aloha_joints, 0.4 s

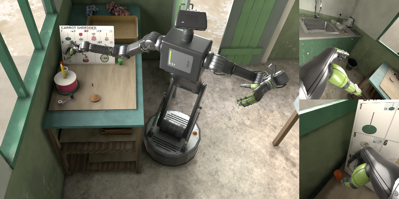R joints -6 45 63 59 0 -50 88, 179 -900 113, 51 -44 -73, -66 -75 0, 29, tips 15 16 124, 15 77 125, 6 43 75, -10 41 66, -22 39 60. L joints -46 57 97 111 132 -90 37, 231 414 457, 12 -86 -50, -99 -14 1, 96, tips 15 12 123, 21 -106 124, 4 -106 125, -13 -107 122, -28 -104 102. Torso joints 453. Base. Camera 1363 412 1575, -58 -28 -77, -47 88 3
[-0.804, 0.992, 1.686, 1.943, 2.297, -1.566, 0.644, 1.00, 0.015, 0.012, 0.123, 0.021, -0.106, 0.124, 0.004, -0.106, 0.125, -0.013, -0.107, 0.122, -0.028, -0.104, 0.102, -0.100, 0.790, 1.102, 1.038, -0.007, -0.866, 1.534, 0.30, 0.015, 0.016, 0.124, 0.015, 0.077, 0.125, 0.006, 0.043, 0.075, -0.010, 0.041, 0.066, -0.022, 0.039, 0.060, 0.453, 0.000, 0.000, 0.000]

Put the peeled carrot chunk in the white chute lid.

[-0.804, 0.992, 1.686, 1.943, 2.297, -1.566, 0.645, 1.00, 0.015, 0.012, 0.123, 0.021, -0.106, 0.124, 0.004, -0.106, 0.125, -0.013, -0.107, 0.122, -0.028, -0.104, 0.102, -0.019, 0.830, 1.039, 0.884, -0.050, -0.775, 1.564, 0.31, 0.015, 0.016, 0.124, 0.015, 0.077, 0.125, 0.006, 0.044, 0.075, -0.010, 0.041, 0.066, -0.022, 0.039, 0.060, 0.453, 0.000, 0.000, 0.000]
